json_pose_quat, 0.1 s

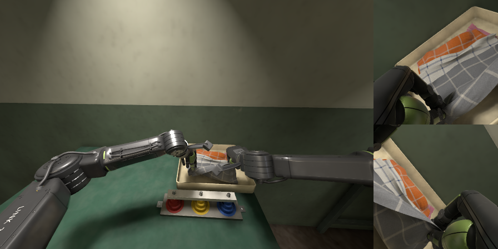R 524 -176 918, 31 -17 -93, 95 14 29, 0, tips 16 47 123, 23 52 126, 8 51 126, -12 47 122, -27 49 109. L 534 -10 895, -3 -16 -99, -98 17 0, 0, tips 15 -41 125, 22 -51 126, 8 -51 125, -12 -47 122, -27 -49 110. Base. Camera 115 3 1308, 90 4 -44, 4 -100 0
{"right": {"position": [0.524, -0.176, 0.918], "rotation": [0.177, 0.655, 0.734, 0.040], "gripper": 0.000, "thumb": [0.016, 0.047, 0.123], "index": [0.023, 0.052, 0.126], "middle": [0.008, 0.051, 0.126], "ring": [-0.012, 0.047, 0.122], "little": [-0.027, 0.049, 0.109]}, "left": {"position": [0.534, -0.010, 0.895], "rotation": [0.064, 0.641, -0.763, 0.052], "gripper": 0.000, "thumb": [0.015, -0.041, 0.125], "index": [0.022, -0.051, 0.126], "middle": [0.008, -0.051, 0.125], "ring": [-0.012, -0.047, 0.122], "little": [-0.027, -0.049, 0.110]}, "base": [0.000, 0.000, 0.000]}

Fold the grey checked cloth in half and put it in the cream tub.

{"right": {"position": [0.527, -0.176, 0.918], "rotation": [0.169, 0.653, 0.737, 0.042], "thumb": [0.020, 0.082, 0.101], "index": [0.018, 0.027, 0.114], "middle": [0.005, 0.039, 0.119], "ring": [-0.013, 0.047, 0.122]}, "left": {"position": [0.536, -0.010, 0.895], "rotation": [0.069, 0.644, -0.760, 0.047], "thumb": [0.020, -0.081, 0.100], "index": [0.018, -0.025, 0.113], "middle": [0.005, -0.038, 0.119], "ring": [-0.012, -0.048, 0.122]}}
